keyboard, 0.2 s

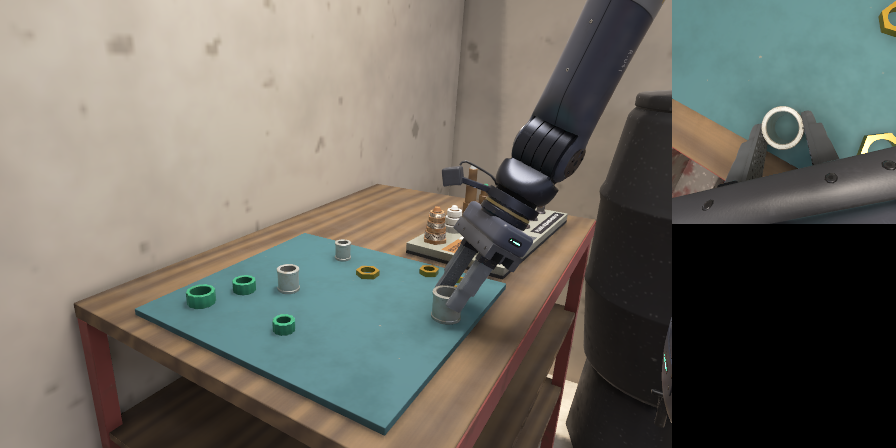R 156 301 591, -49 87 -6, -11 1 99, 38. Base. Camera 1168, 0 32 95, 100 0 0

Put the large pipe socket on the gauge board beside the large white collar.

> x38
